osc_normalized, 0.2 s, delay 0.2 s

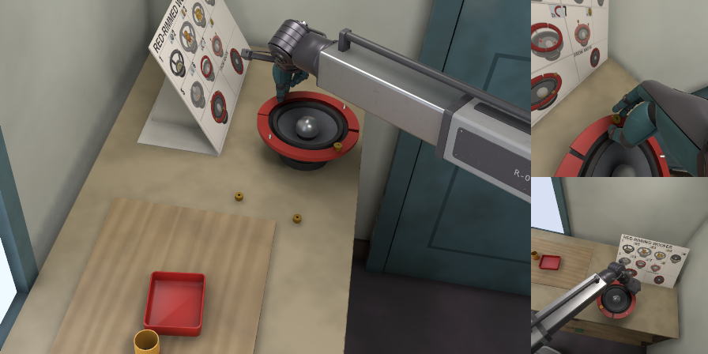R 760 -379 116, 0 1 -100, 22 -98 -1, 24, tips 15 28 122, 24 67 123, 6 67 122, -8 31 78, -18 32 70. Base. Camera 383 819 1059, 23 -68 -70, -92 -37 7

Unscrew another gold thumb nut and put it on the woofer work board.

[0.003, 0.002, -0.002, -0.002, 0.010, -0.331, 0.49, 0.000, 0.000, 0.000, 0.000, 0.000, 0.000, 0.000, 0.000, 0.000, 0.000, 0.000, 0.000, 0.000, 0.000, 0.000, 0.000, 0.000, 0.000]
